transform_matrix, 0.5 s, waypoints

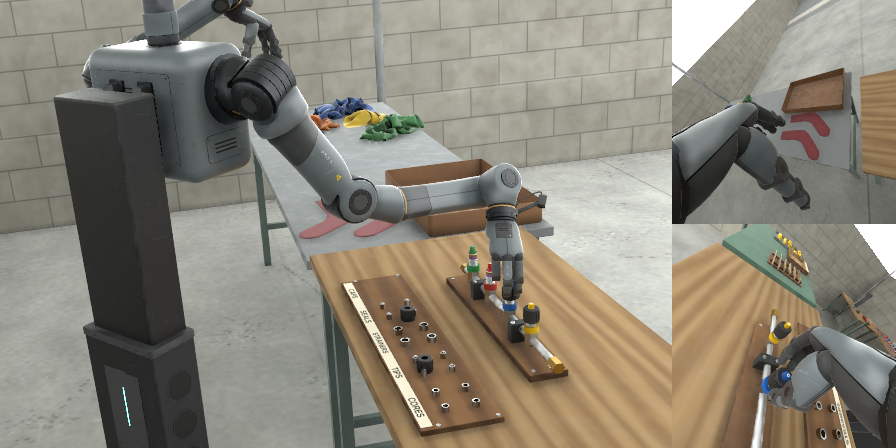R 433 -543 104, -1 0 -100, -86 -51 1, 39, tips 17 19 124, 26 74 124, 6 75 124, -13 40 67. L 562 229 530, 0 0 -100, -100 0 0, 96, tips 17 13 122, 29 -106 123, 6 -107 125, -18 -107 121. Base. Camera -1036 -1279 841, 73 59 -34, 61 -79 -7
right matrix: 0.509 -0.860 -0.008 0.433 -0.861 -0.509 0.003 -0.543 -0.006 0.005 -1.000 0.104; gripper: 0.039; thumb: 0.017 0.019 0.124; index: 0.026 0.074 0.124; middle: 0.006 0.075 0.124; ring: -0.013 0.040 0.067
left matrix: 0.000 -1.000 -0.002 0.562 -1.000 0.000 0.000 0.229 0.000 0.002 -1.000 0.530; gripper: 0.096; thumb: 0.017 0.013 0.122; index: 0.029 -0.106 0.123; middle: 0.006 -0.107 0.125; ring: -0.018 -0.107 0.121
base: 0.000 0.000 0.000

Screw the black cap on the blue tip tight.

right matrix: 0.999 0.032 -0.013 0.432 0.032 -0.999 -0.003 -0.541 -0.013 0.003 -1.000 0.103; index: 0.026 0.073 0.124; ring: -0.013 0.040 0.066
left matrix: 0.000 -1.000 0.000 0.560 -1.000 0.000 0.000 0.230 0.000 0.000 -1.000 0.530
